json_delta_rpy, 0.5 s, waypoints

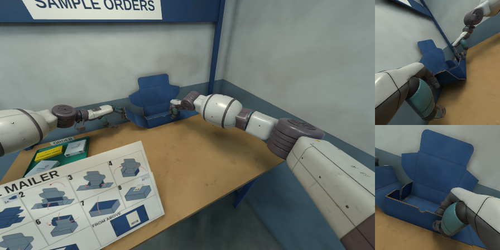R 925 147 59, 7 32 -94, 89 41 21, 0, tips 21 47 152, 29 63 154, 7 65 154. L 816 463 83, 38 -25 -89, -74 50 -45, 54, tips 21 -21 153, 30 -96 155, 6 -95 155. Base. Head 3 40. Camera 225 5 567, 77 4 -64, 5 -100 0

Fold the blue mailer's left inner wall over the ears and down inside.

{"right": {"position": {"x": 0.4, "y": 0.1, "z": -0.7}, "thumb": {"thumb_x": 4.9, "thumb_y": 28.9, "thumb_z": -12.8}, "index": {"index_x": -0.7, "index_y": -20.2, "index_z": -9.8}, "middle": {"middle_x": 0.2, "middle_y": -11.2, "middle_z": -6.6}}, "left": {"position": {"x": 34.0, "y": -60.3, "z": 9.2}, "rotation": {"roll": 1.2, "pitch": -2.4, "yaw": -0.6}, "grip": 0.46, "thumb": {"thumb_x": 0.1, "thumb_y": 0.2, "thumb_z": 0.0}, "index": {"index_x": 0.0, "index_y": -0.8, "index_z": -0.3}, "middle": {"middle_x": 0.0, "middle_y": -0.6, "middle_z": 0.1}}, "base": {"forward": 0.1, "left": 0.0, "turn_left": 0.0}}
